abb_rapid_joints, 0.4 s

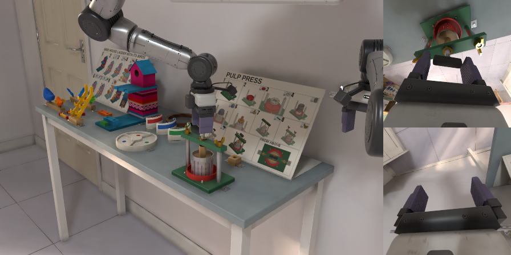R joints -38 2 0 142 0 -105 34, 158 -248 248, -1 -4 -100, 54 84 -4, 94. L joints 42 47 -102 121 35 -72 -147, 253 190 178, 0 0 -100, -81 -58 0, 66. Torso joints 730. Base. Camera -732 -133 549, 88 32 -34, 34 -94 0
T_ROB_R: MoveAbsJ [-37.7,2.5,0.1,141.7,-0.3,-104.6,34.0], vmax, fine, tool0;
T_ROB_R: g_MoveTo 94.0;
T_ROB_L: MoveAbsJ [42.1,47.5,-102.0,121.2,34.7,-71.5,-147.3], vmax, fine, tool0;
T_ROB_L: g_MoveTo 66.0;
Set_torso [729.6];
Set_base [0.0,0.0,0.0];

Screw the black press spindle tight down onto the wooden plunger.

T_ROB_L: MoveAbsJ [36.1,47.6,-94.5,121.1,34.1,-74.4,-123.1], vmax, fine, tool0;
